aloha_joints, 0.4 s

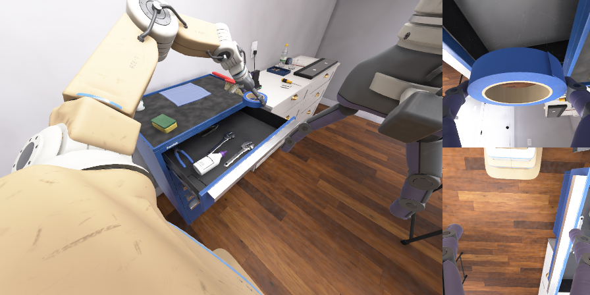R joints 162 -17 -117 77 -43 75 112, 281 39 369, 0 0 -100, 0 100 0, 126, tips 0 -74 146, 0 74 147. L joints -54 144 29 67 -24 24 36, 632 418 220, 59 -13 -80, 20 98 -1, 104, tips 0 61 147, 0 -60 147. Torso joints 488. Camera 78 61 541, 49 51 -71, 72 -70 0
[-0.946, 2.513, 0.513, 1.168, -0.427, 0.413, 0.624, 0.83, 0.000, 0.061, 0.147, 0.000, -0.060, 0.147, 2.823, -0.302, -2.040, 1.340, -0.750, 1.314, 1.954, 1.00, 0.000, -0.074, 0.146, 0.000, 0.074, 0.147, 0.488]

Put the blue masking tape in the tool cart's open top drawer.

[-0.917, 2.512, 0.484, 1.195, -0.402, 0.404, 0.643, 0.71, 0.000, 0.037, 0.147, 0.000, -0.024, 0.146, 2.813, -0.311, -1.988, 1.314, -0.902, 1.298, 1.853, 1.00, 0.000, -0.074, 0.146, 0.000, 0.074, 0.147, 0.446]
